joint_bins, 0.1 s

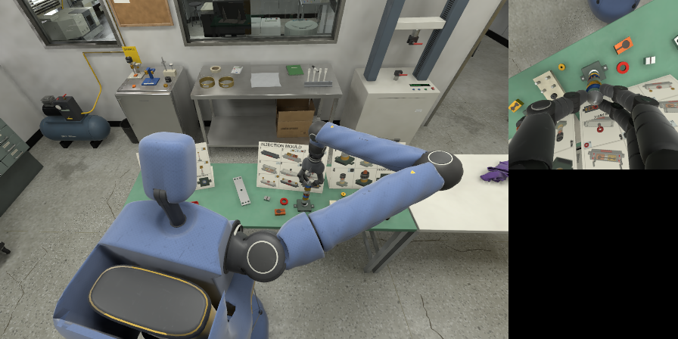R joints 120 56 -123 122 -75 9 80, 633 -358 1017, 1 0 -100, 29 96 0, 18, tips 0 -21 177, 15 20 178, -15 19 178. Torso joints 720. Base. Camera -201 -302 2012, 64 19 -74, 25 -97 -3

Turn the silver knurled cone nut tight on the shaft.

127 129 130 128 128 128 164 5 128 128 128 128 128 128 128 128 128 128 128 128 128
